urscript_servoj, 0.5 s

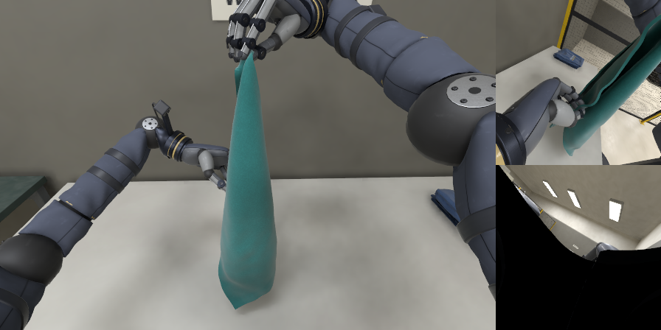R joints 116 3 -114 22 33 114 106, 503 2 1391, -51 57 -65, -43 48 76, 0, tips 19 43 125, 21 55 127, 4 47 126, -12 47 121, -28 49 109. L joints 69 25 -47 69 122 -88 6, 521 33 1133, -75 -45 -49, -51 86 0, 3, tips 15 -40 122, 21 -58 124, 4 -59 124, -13 -56 122, -28 -57 109. Torso joints 707. Base. Head 0 33. Camera 139 0 1439, 84 0 -54, 0 -100 0
servoj([2.0192, 0.0534, -1.9837, 0.3901, 0.5812, 1.9871, 1.8494]) # right
rq_move(255) # right
set_thumb([0.019, 0.043, 0.125]) # right
set_index([0.021, 0.055, 0.127]) # right
set_middle([0.004, 0.047, 0.126]) # right
set_ring([-0.012, 0.047, 0.121]) # right
set_little([-0.028, 0.049, 0.109]) # right
servoj([1.2017, 0.4293, -0.8261, 1.2072, 2.1324, -1.5276, 0.1082]) # left
rq_move(247) # left
set_thumb([0.015, -0.040, 0.122]) # left
set_index([0.021, -0.058, 0.124]) # left
set_middle([0.004, -0.059, 0.124]) # left
set_ring([-0.013, -0.056, 0.122]) # left
set_little([-0.028, -0.057, 0.109]) # left
set_torso([0.707])
set_base([0.000, 0.000, 0.0000])
set_head([-0.0002, 0.5758])

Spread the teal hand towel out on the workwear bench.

set_thumb([0.020, 0.080, 0.102]) # right
set_index([0.018, 0.029, 0.115]) # right
set_middle([0.005, 0.036, 0.119]) # right
set_little([-0.028, 0.050, 0.109]) # right
rq_move(239) # left
set_thumb([0.016, -0.037, 0.124]) # left
set_index([0.021, -0.058, 0.125]) # left
set_middle([0.004, -0.059, 0.125]) # left
set_ring([-0.013, -0.054, 0.122]) # left
set_little([-0.028, -0.056, 0.109]) # left
set_base([0.000, 0.000, -0.0001])
